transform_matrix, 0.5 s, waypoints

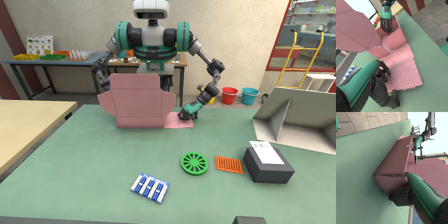R 499 -132 801, 60 -3 -80, -1 100 -4, 4, tips 11 42 124, 21 61 124, 4 62 124, -12 63 122, -27 64 109. L 468 252 780, 3 -7 -100, -34 94 -8, 29, tips 16 -15 108, 16 -75 107, 6 -44 75, -10 -40 66, -21 -39 59. Base. Camera 1207 197 1297, -84 -7 -53, -8 100 1
right matrix: -0.801 -0.007 0.599 0.499 -0.029 0.999 -0.027 -0.132 -0.598 -0.039 -0.800 0.801; gripper: 0.004; thumb: 0.011 0.042 0.124; index: 0.021 0.061 0.124; middle: 0.004 0.062 0.124; ring: -0.012 0.063 0.122; little: -0.027 0.064 0.109
left matrix: -0.939 -0.341 0.028 0.468 -0.343 0.937 -0.074 0.252 -0.001 -0.080 -0.997 0.780; gripper: 0.029; thumb: 0.016 -0.015 0.108; index: 0.016 -0.075 0.107; middle: 0.006 -0.044 0.075; ring: -0.010 -0.040 0.066; little: -0.021 -0.039 0.059
base: 0.000 0.000 0.000

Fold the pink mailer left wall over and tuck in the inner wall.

right matrix: -0.803 -0.011 0.596 0.499 -0.034 0.999 -0.028 -0.132 -0.596 -0.042 -0.802 0.790; gripper: 0.000; thumb: 0.018 0.067 0.113; index: 0.020 0.052 0.122; middle: 0.004 0.059 0.123; ring: -0.012 0.059 0.121
left matrix: -0.940 -0.340 0.037 0.468 -0.342 0.931 -0.127 0.244 0.008 -0.132 -0.991 0.795; gripper: 0.013; thumb: 0.018 -0.021 0.105; index: 0.016 -0.076 0.107; middle: 0.007 -0.044 0.075; ring: -0.009 -0.040 0.066
